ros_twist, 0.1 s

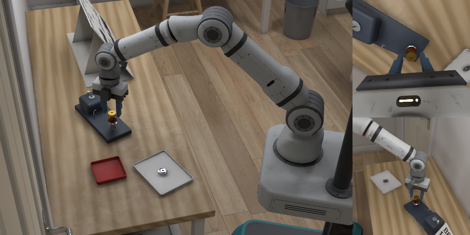R 700 0 98, 0 1 -100, -99 15 0, 42. Camera 166 1500 1356, 16 -76 -63, -98 -21 1

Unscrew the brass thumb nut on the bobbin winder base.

twist: {linear: {x: 0.002, y: 0.008, z: -0.013}, angular: {x: 0.00, y: 0.00, z: 0.00}}
gripper: {position: 0.042}
